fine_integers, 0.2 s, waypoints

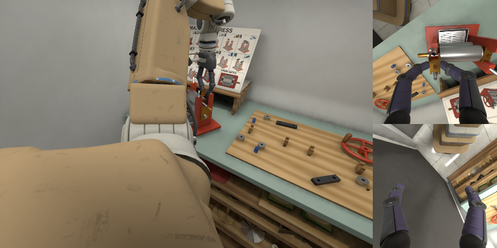R 347 -216 298, 0 0 -100, 0 100 0, 126, tips 0 -74 146, 0 74 147. L 224 678 198, 1 -1 -100, -32 95 -2, 17, tips 0 17 146, 0 -16 146. Base. Head 80 36. Camera 46 88 479, 14 79 -59, 99 -17 0
34663,-21564,29804,-7,-31405,-15,12610,0,-7440,14611,0,7365,14673,22426,67758,19811,-5006,30904,-230,1682,0,1717,14554,0,-1625,14610,0,0,0,13989,6316

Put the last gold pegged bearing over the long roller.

34640,-21558,29812,-7,-31407,-10,12610,0,-7436,14613,0,7360,14675,22428,67801,19536,-5144,30893,-249,215,0,188,13862,0,677,13490,-5,-7,3,13985,6315
